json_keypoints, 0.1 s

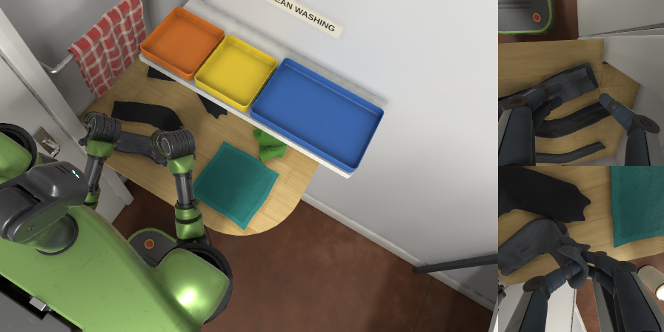R 390 108 140, 0 0 -100, -15 -99 0, 0, tips 0 -6 141, 12 7 144, -12 8 144. L 358 353 102, 13 11 -98, 13 98 13, 53, tips 0 36 146, 12 -35 147, -12 -35 147. Base. Camera 67 -257 1284, 36 9 -93, 50 -86 11
{"right": {"points": [389.8, 107.8, 259.9, 391.8, 117.7, 139.9, 388.8, 97.9, 139.9], "thumb": [0.0, -5.9, 141.3], "index": [11.5, 7.4, 144.2], "middle": [-11.5, 8.1, 144.1]}, "left": {"points": [341.7, 339.2, 219.8, 362.5, 388.6, 106.4, 353.1, 316.4, 97.0], "thumb": [0.0, 35.7, 145.6], "index": [11.5, -35.1, 147.0], "middle": [-11.5, -34.5, 146.7]}, "base": [0.0, 0.0, 0.000]}

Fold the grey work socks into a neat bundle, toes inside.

{"right": {"points": [390.5, 107.4, 261.5, 392.2, 117.1, 141.5, 389.4, 97.3, 141.6], "thumb": [0.0, 14.8, 129.2], "index": [11.5, -9.8, 135.8], "middle": [-11.5, -9.9, 135.1]}, "left": {"points": [341.6, 339.0, 220.0, 362.4, 388.5, 106.5, 353.0, 316.1, 97.1], "thumb": [0.0, 35.8, 145.7], "index": [11.5, -35.1, 147.1], "middle": [-11.5, -34.9, 146.8]}, "base": [-0.2, -0.1, 0.000]}
